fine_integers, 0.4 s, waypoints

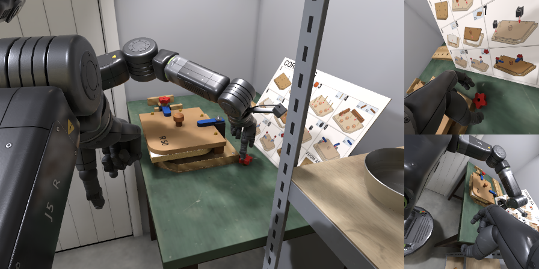R 242 -182 224, 0 0 -100, 34 94 0, 35, tips 15 12 124, 15 81 125, 6 43 75, -10 40 67, -21 39 59. L 623 102 55, 0 -1 -100, -61 -79 1, 62, tips 15 -8 124, 24 -85 126, 6 -85 125, -10 -40 66, -21 -39 60. Base. Camera 271 -555 492, 28 84 -47, 95 -31 1
24217,-18191,22361,5383,30941,21,3490,1464,1246,12428,1497,8123,12527,590,4348,7453,-979,4023,6658,-2136,3856,5939,62335,10163,5536,29666,-10107,-5,6211,1536,-796,12447,2371,-8472,12568,611,-8542,12510,-956,-4030,6563,-2144,-3921,5982,0,0,0

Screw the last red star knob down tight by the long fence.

24218,-18210,22356,5383,30942,23,3466,1477,1242,12425,1501,8124,12525,588,4349,7463,-984,4064,6639,-2080,3786,5945,62285,10128,3078,29710,-10267,-28,5000,1541,-1461,12450,2371,-7838,12569,609,-7809,12513,-956,-4031,6575,-2163,-3892,5902,-7,-1,-1
